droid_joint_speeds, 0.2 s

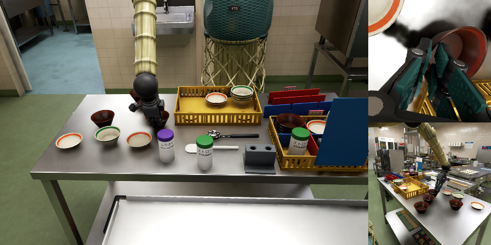R joints 105 11 17 64 -25 -69 -87, 838 -258 54, -40 -7 -91, -90 -15 41, 8. Torso joints 755. Base. Camera 1756 103 697, -80 -21 -56, -22 97 -4

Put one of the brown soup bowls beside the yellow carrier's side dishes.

[0.10, 0.01, 0.00, 0.07, 0.01, -0.03, 0.01, 1.00, 0.001, 0.000, 0.000, 0.00]
